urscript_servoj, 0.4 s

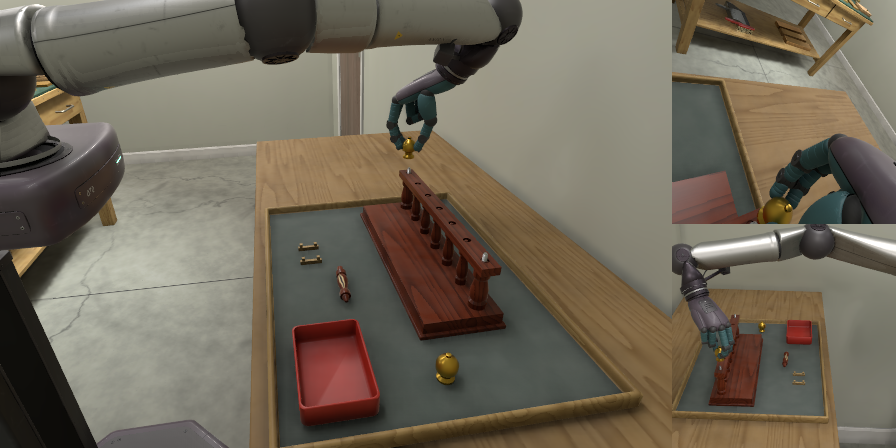R joints 9 82 70 32 -34 100 -109, 642 151 1020, 0 0 -100, -68 73 1, 18, tips 16 33 123, 23 66 125, 6 66 124, -10 43 56, -22 42 51. Torso joints 780. Base. Camera 393 -567 1265, 13 87 -48, 99 -16 -2
servoj([0.1498, 1.4233, 1.2275, 0.5602, -0.5923, 1.7513, -1.9083])
rq_move(208)
set_thumb([0.016, 0.033, 0.123])
set_index([0.023, 0.066, 0.125])
set_middle([0.006, 0.066, 0.124])
set_ring([-0.010, 0.043, 0.056])
set_little([-0.022, 0.042, 0.051])
set_torso([0.780])
set_base([0.000, 0.000, 0.0000])

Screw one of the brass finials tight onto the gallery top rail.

servoj([0.1355, 1.4328, 1.2195, 0.5355, -0.5980, 1.7602, -1.9242])
rq_move(248)
set_thumb([0.018, 0.052, 0.115])
set_index([0.022, 0.055, 0.122])
set_middle([0.006, 0.055, 0.120])
set_base([0.000, 0.000, 0.0001])
